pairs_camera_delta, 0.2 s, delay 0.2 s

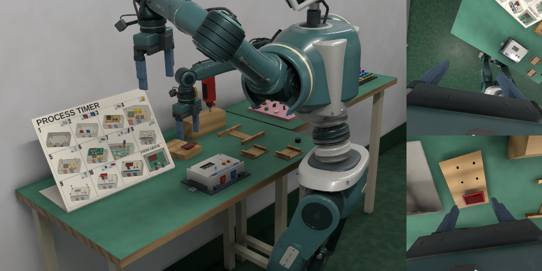R -54 -11 1941, 4 92 38, 62 -32 71, 74. L -117 -145 1348, 4 92 38, 48 -36 80, 110. Base. Camera 818, -4 -92 -38

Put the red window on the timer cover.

R: position x=+0 y=+2 z=+1 rotation rx=-0.4 ry=-0.9 rz=+0.0 | L: position x=+0 y=+0 z=+0 | base forward=+0 left=+0 turn_left=+0.0
